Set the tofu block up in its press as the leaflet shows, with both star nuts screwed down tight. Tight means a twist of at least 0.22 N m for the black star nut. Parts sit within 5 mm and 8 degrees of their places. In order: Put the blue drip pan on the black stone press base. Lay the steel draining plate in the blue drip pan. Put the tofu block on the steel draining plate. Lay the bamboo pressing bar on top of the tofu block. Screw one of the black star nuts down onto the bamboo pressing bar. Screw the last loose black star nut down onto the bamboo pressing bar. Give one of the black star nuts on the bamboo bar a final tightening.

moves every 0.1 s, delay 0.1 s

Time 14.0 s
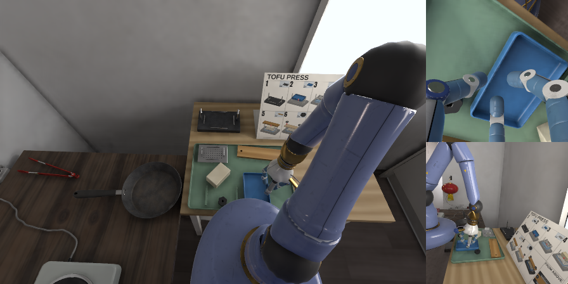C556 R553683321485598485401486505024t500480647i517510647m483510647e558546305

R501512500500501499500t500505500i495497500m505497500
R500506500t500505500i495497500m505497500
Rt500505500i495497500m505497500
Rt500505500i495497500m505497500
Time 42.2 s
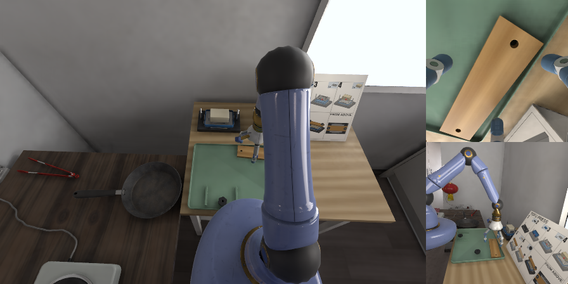C556 R543684366500600500513500599110t500437647i555531647m446532647e529555320

hold
Rt500507501i502501500m498501500
hold
Rt500506500
hold
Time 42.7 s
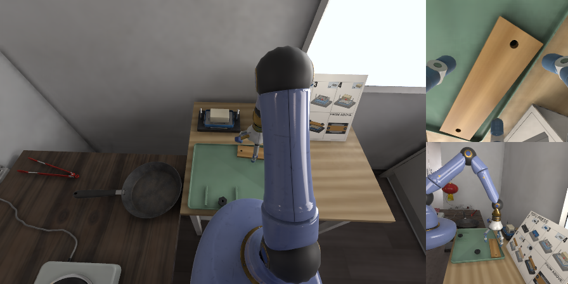C556 R543684366500600500513499599108t500442648i556532647m445532647e529555320

Rt500502499
Rt500502500
Rt500503500
Rt500502500
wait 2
R501504498499501500500
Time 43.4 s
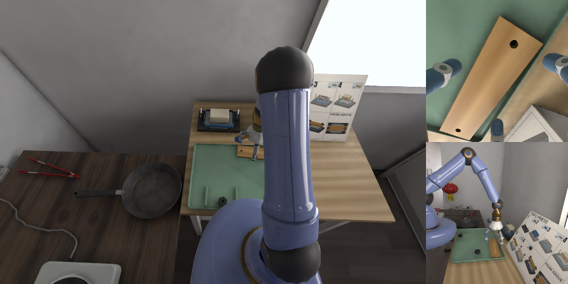C556 R543684366500600501513499599105t500447647i556532647m444532647e529555320

R502508497
R502506499t500499500
hold
hold
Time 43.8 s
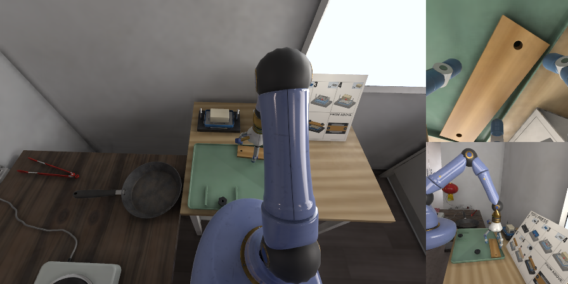C556 R543686365500600500514500599106t500447647i556532647m444532647e529557322

R500500499
R500503499
R500505500
R500505500
R500499500
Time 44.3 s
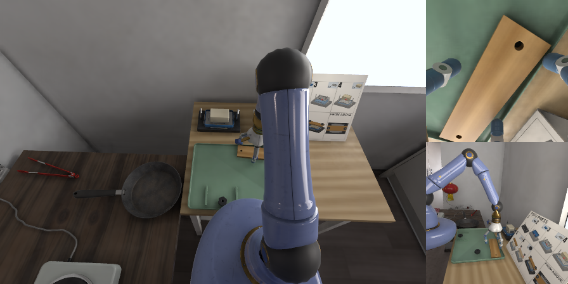C556 R543687365500600500514500599106t500447647i557532647m444532647e529557322

hold
hold
hold
hold
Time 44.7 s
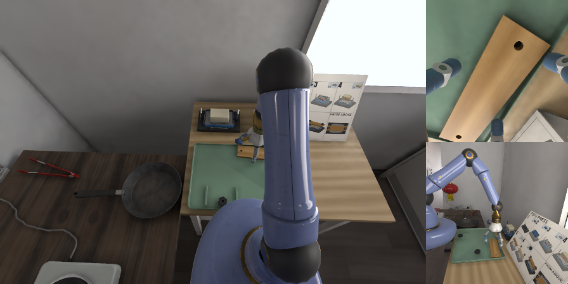C556 R543687365500600500514500599106t500447647i557532647m444532647e529557322

R500500500
R500500499
R500500496
R501500494
R501500494
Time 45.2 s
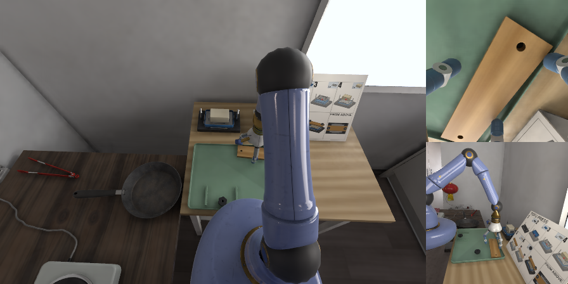C556 R543687364500600500514500599106t500447647i557533647m444533647e529557322

R500501495m499500499
R499502495m498500499
R499502494m498499499
R499502493i500499500
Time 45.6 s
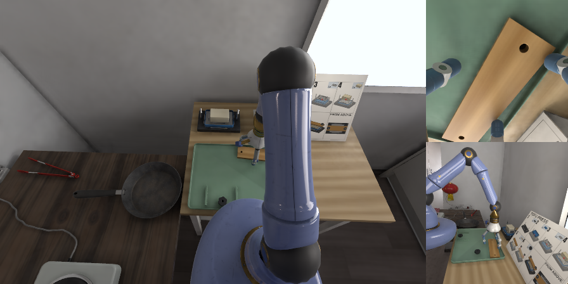C556 R543687362500600500514500599108t500446647i557533647m443533646e530556321

R499502494m499498500
R499502495i500501500m501497501
R499502494m502497502
R500502494t500501499
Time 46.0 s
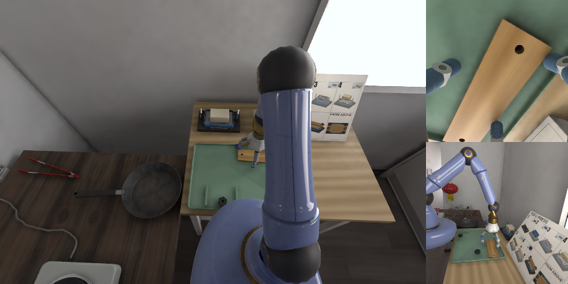C556 R543688359501600500513500599109t500446647i557534647m441534646e529555320

R500502495m502497502
Rm501497501
hold
Rm502497501
hold
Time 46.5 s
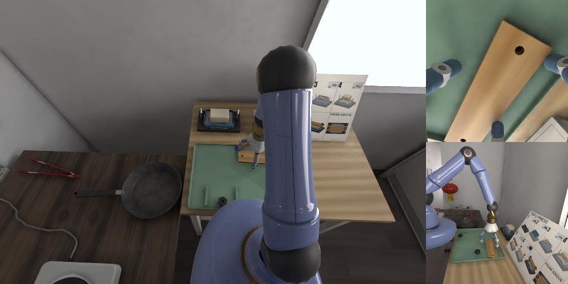C556 R543688358501600500513499599109t500448646i557534647m441535646e529555320

R500498501
R500492504m501498501
R500492504
R500495502
hold
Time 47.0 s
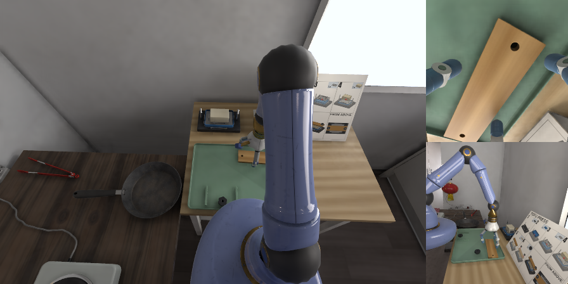C556 R543685359501600500513500599107t500448646i557534647m442533647e529554319

hold
Ri500499500m503497501
Rm502499500
hold
Rm500501499
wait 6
R503501502500497501500
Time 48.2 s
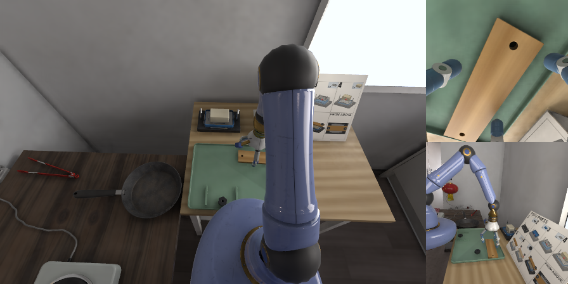C556 R543685360500600500514500599106t500448646i557533647m444533647e529554319

R504502504501495501500
R503502503
R501500501
hold
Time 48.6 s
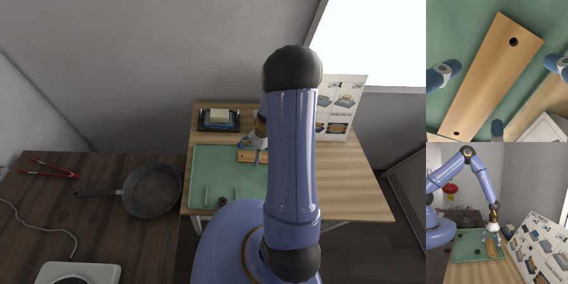C556 R544686361499600500509500600106t500448646i557533647m444533647e531554319

hold
R500501500t500498501
R500503500
R500504500
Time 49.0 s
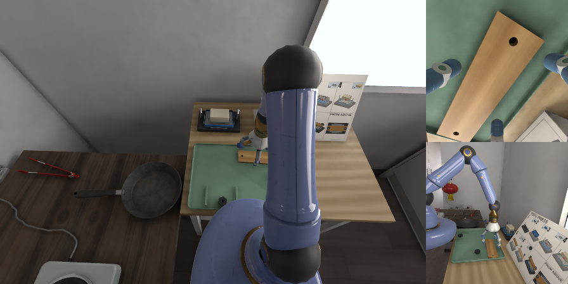C556 R544686361499600500509500600107t500446646i557533647m444533647e531554320

R500505500
R500505500
R500505500
R500505499
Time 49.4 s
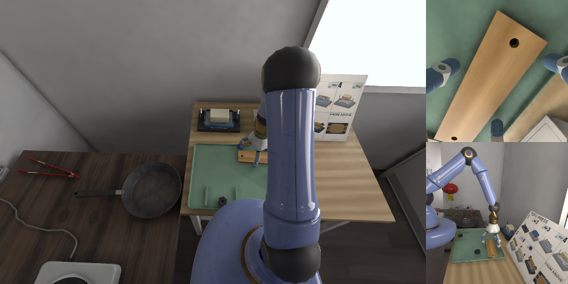C556 R544688361499600500509500600107t500446647i557533647m444533647e532555321

hold
hold
hold
Rt500511500i488493501m512493501
Rt500517500i487492501m514492501
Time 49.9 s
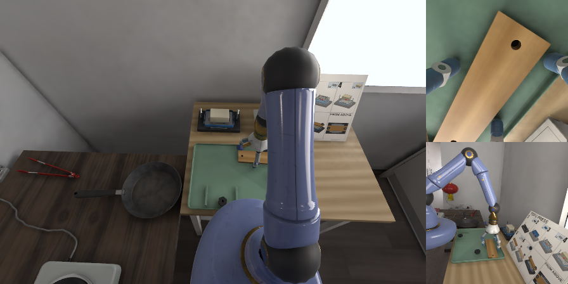C556 R544689361499600500509500600107t500446647i557533647m444533647e532556322

Ri487492501m513492501
Rt500509499i489494499m513492499
Rt500514497i487491499m513491499
Rt500518496i490491499m509491499
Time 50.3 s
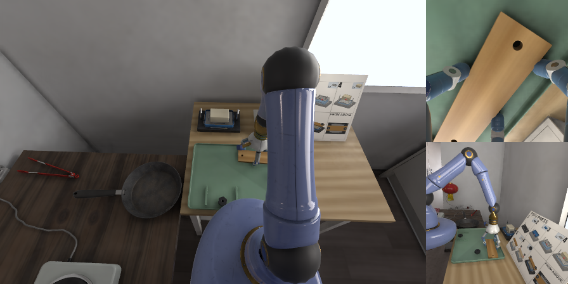C556 R544689361500600501509499600079t500457647i542527647m458527647e532556322

Rt500521495i496492500m503493500
Rt500521494i500493500m500493500
Rt500521494i502492500m499493500
Rt500521494i503492500m497492500
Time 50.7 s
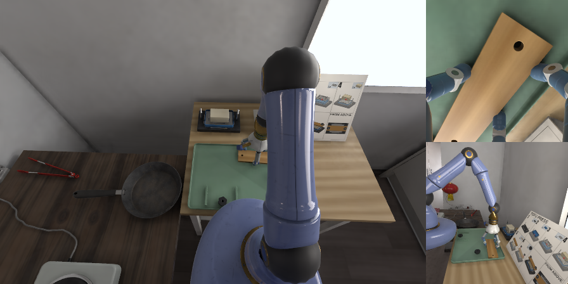C556 R544689361500600501509499600076t500459647i540528647m459528647e532556322

hold
hold
R493489504501499500500
R485477509
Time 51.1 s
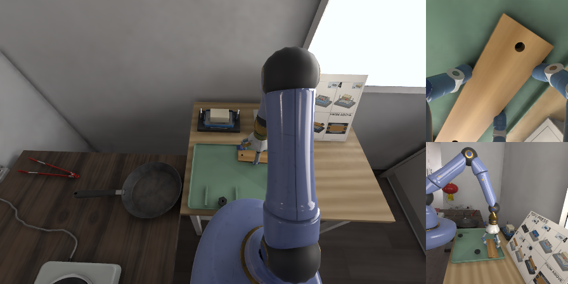C556 R544688361500600501509499600077t500461647i541529647m458529647e532556321

R473472514502499501500
R462471521504499501500
R457472526504499501500
R456473529503499501500
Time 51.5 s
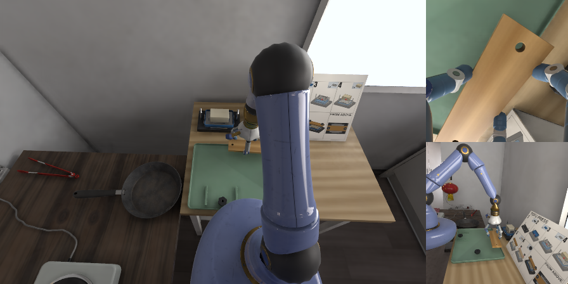C556 R530676368498600505507495600077t500461647i541529647m458529647e525551315

R460475535
R464478540500499500500
R468481546498498500500
R473483549496498500500
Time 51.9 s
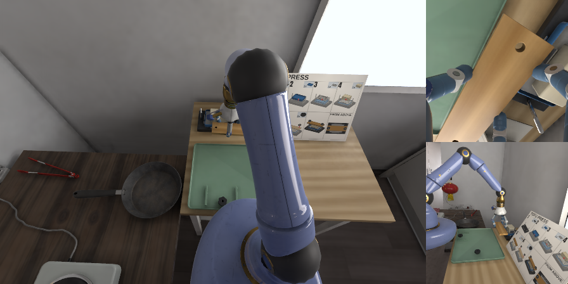C556 R512665387498600505506495600077t500461647i541529647m458529647e515556317

R479487548496499500500
R483492543497499500500
R488499530498499501500
R494506517499499501500
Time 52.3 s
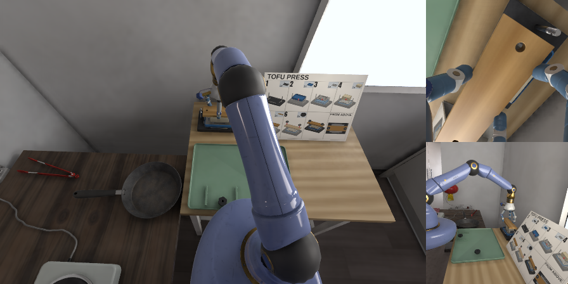C556 R504661404499600499504501600077t500461647i541530647m458529647e513569327

R497505508
hold
hold
hold
